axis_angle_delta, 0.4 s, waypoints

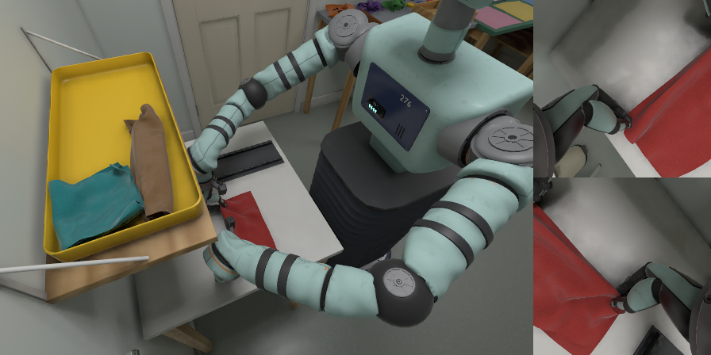R 525 -77 17, -59 6 -81, 81 4 -59, 0, tips 12 31 105, 17 42 105, 3 43 105. L 537 116 18, -59 -7 -80, -81 3 59, 0, tips 9 -34 104, 16 -36 103, 4 -43 106. Base. Camera 583 335 709, -26 -53 -80, -91 41 3

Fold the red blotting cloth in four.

right gripper: 2.5; thumb: 0.1 -1.3 0.0; index: -0.1 1.9 0.1; middle: 0.0 1.4 0.0
left rotation: -0.49 -0.86 0.13 0.1; gripper: 2.4; thumb: 0.3 1.6 0.1; index: 0.3 -2.4 0.3; middle: -0.1 -1.4 -0.1
base: 0.0 0.0 0.0
